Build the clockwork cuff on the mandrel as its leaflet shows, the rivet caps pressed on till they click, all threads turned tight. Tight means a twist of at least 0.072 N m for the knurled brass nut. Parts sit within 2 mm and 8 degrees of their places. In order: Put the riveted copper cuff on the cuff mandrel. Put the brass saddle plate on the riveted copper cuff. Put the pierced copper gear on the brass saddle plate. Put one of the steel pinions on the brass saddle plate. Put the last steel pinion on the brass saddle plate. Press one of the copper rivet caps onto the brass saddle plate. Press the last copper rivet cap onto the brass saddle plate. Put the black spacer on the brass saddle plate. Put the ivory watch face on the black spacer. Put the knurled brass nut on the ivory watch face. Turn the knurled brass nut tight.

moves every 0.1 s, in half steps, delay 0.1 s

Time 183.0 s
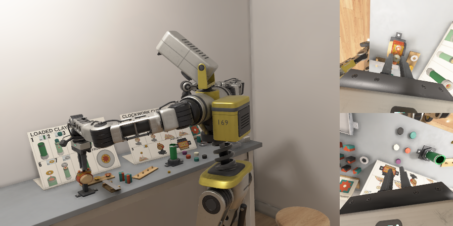C511 R513617728500600499458499409019e584570736 L386633618500600500440500580020e426579558

hold
hold
L500506500
L497510499
L497508499
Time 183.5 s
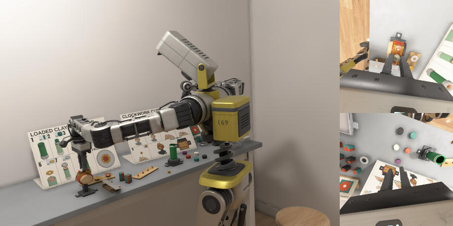C511 R513617728500600499458499409019e584570736 L386634618500600500440500580020e426580558

hold
hold
hold
L500500500500500500510
L500500500500500500508
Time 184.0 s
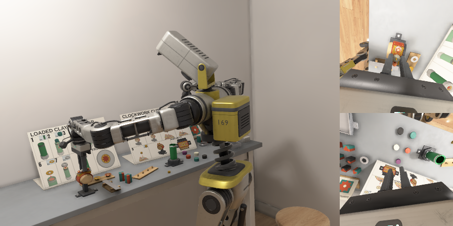C511 R513617728500600499458499409019e584570736 L386634618500600500440500580020e426580558

hold
hold
L500490500
L500468500500498500500
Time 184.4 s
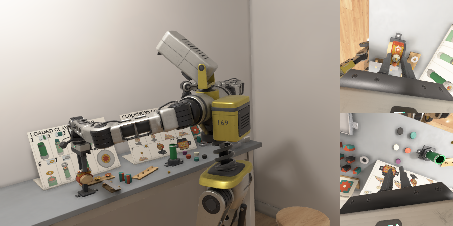C511 R513617728500600499458499409019e584570736 L386634618500600500440500580028e426580558

L503456501500494500497
L507458502500490500500
L520470510500486500500e497482499
L538484518500480500500
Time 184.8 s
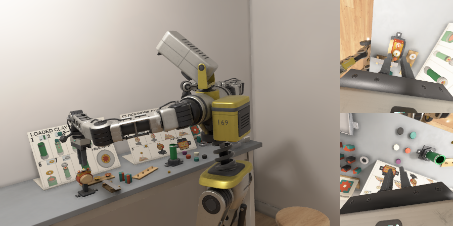C511 R513617728500600499458499409019e584570736 L386628618500600500437500578025e426578558

L559494528500474500500
L574498535500468500500
L582500539499464498500
L583500538499464498500
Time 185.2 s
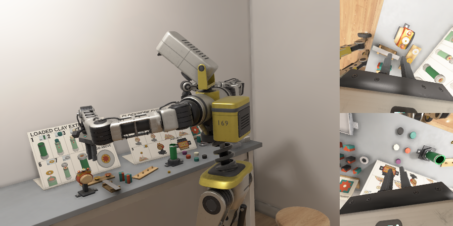C511 R513617728500600499458499409019e584571736 L399624624499600500423499564025e426577557

L583502538499464498500
L584500540500464500500
L582500541502464499500
L582500539501464497500
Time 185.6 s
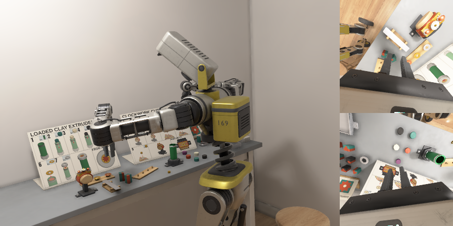C511 R513617728500600499458499409019e584571736 L415625631500600500410500544025e425579561

L583500538499464498500e496500544
L584500540500464500500
L584500540500464500500
L583502538499462498500
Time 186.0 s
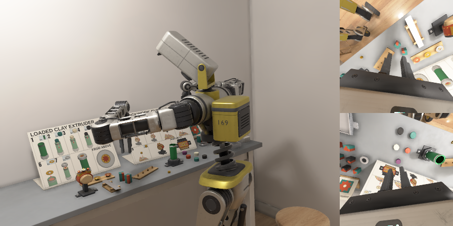C511 R513617728500600499458499409019e584570736 L433624640500600500402500518025e425579570

L584500538499462498500
L583500538500464500500
L582500539500464500500
L582502539502464499500
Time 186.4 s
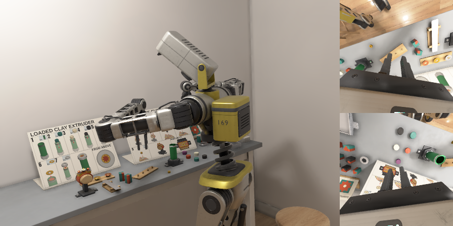C511 R513617728500600499458499409019e584570736 L454624649500600500401499487025e426581584

L579508538502464499500
L574514535499464498500
L566524530499464498500
L556538527502464499500
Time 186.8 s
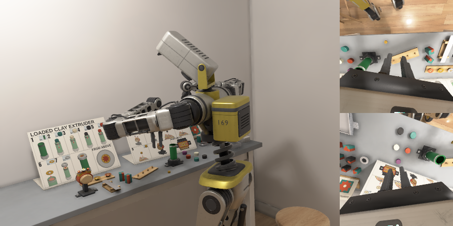C511 R513617728500600499458499409019e584570736 L469626657500600500407500463025e431584600

L541554520502466499500e520526527
L523570511500470500500
L510576505500474500500
L503570501502478499500
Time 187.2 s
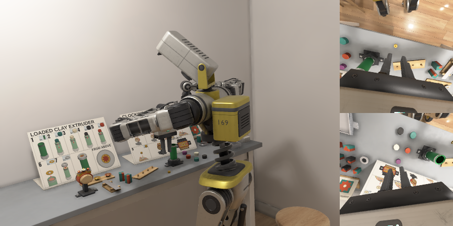C511 R513617728500600499458499409019e584570736 L481638662500600500421499438025e435590606

L499554498502484499500
L499536498500492500500
L498520501500496500500
L500508500
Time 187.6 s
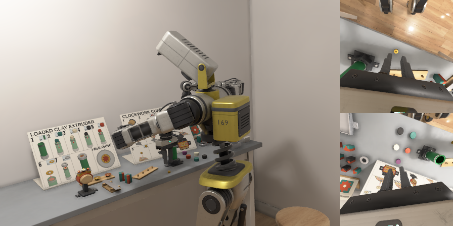C511 R513617728500600499458499409019e584570736 L481649662500600500429500429025e437597605

hold
hold
hold
L501522502
